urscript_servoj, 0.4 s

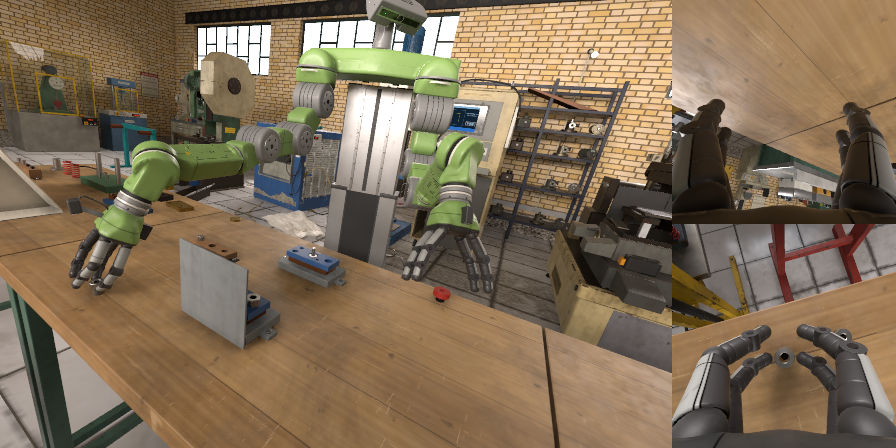R joints 10 39 33 17 149 71 -87, 763 -366 37, 43 -25 -87, -50 -87 0, 28, tips 18 -21 147, 18 22 146, -18 23 146, -18 -22 146. L joints 10 -12 66 70 39 -117 -35, 589 290 130, 46 9 -88, -41 90 -13, 126, tips 18 75 147, 18 -75 147, -18 -74 147, -18 74 146. Torso joints 724. Base. Camera 1145 196 375, -93 -22 -30, -27 95 13
servoj([0.1831, 0.6749, 0.5763, 0.2958, 2.6069, 1.2376, -1.5178]) # right
rq_move(199) # right
set_thumb([0.018, -0.021, 0.147]) # right
set_index([0.018, 0.022, 0.146]) # right
set_middle([-0.018, 0.023, 0.146]) # right
set_ring([-0.018, -0.022, 0.146]) # right
servoj([0.1814, -0.2126, 1.1522, 1.2136, 0.6839, -2.0416, -0.6080]) # left
rq_move(0) # left
set_thumb([0.018, 0.075, 0.147]) # left
set_index([0.018, -0.075, 0.147]) # left
set_middle([-0.018, -0.074, 0.147]) # left
set_ring([-0.018, 0.074, 0.146]) # left
set_torso([0.724])
set_base([0.000, 0.000, 0.0000])

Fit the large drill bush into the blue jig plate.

servoj([0.1835, 0.6783, 0.5725, 0.2946, 2.6074, 1.2358, -1.5173]) # right
rq_move(227) # right
set_thumb([0.018, -0.013, 0.147]) # right
set_index([0.018, 0.016, 0.146]) # right
set_middle([-0.018, 0.016, 0.146]) # right
set_ring([-0.018, -0.016, 0.146]) # right
set_index([0.018, -0.074, 0.147]) # left
set_middle([-0.018, -0.073, 0.147]) # left
set_ring([-0.018, 0.074, 0.147]) # left
set_base([0.000, 0.000, 0.0002])
